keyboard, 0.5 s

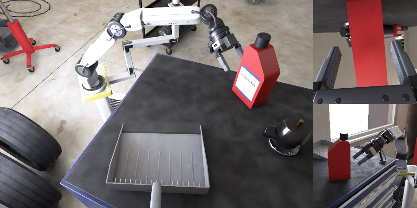R 241 457 558, 42 56 -71, 86 0 51, 68. Camera 1805, -4 76 65, 100 5 0

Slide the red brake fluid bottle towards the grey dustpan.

> d25 f20 s37
